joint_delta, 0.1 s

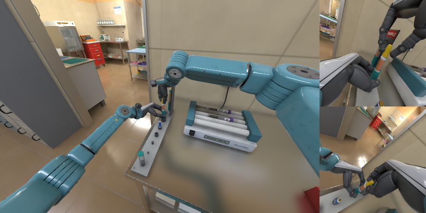R joints 111 29 -93 89 69 -72 58, 618 -112 153, 0 -1 -100, 99 10 -1, 10, tips 15 33 124, 24 58 126, 6 58 125. L joints 64 3 -47 56 -91 42 -160, 618 -118 58, -28 -86 -42, -95 31 0, 11, tips 16 -33 123, 21 -57 125, 5 -61 125. Torso joints 259. Base. Head -10 36. Camera 173 -16 448, 79 -14 -59, -17 -99 0

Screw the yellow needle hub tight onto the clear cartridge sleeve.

R457536557452636598131511t500496500i499508500m500506500 L500505502502501502500489t499493498i500504499m500508496 B500500500
